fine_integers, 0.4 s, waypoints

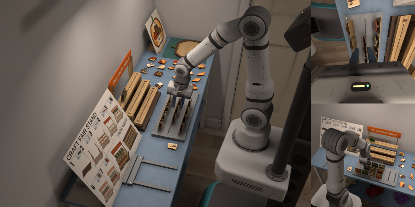R 416 -15 914, 9 0 -100, 99 13 9, 26. Camera 1 1181 2010, 31 -69 -65, -92 -40 -1
41637,-1516,91440,20243,23125,890,2557

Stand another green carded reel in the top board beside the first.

37904,-2363,88634,20259,23160,817,2557
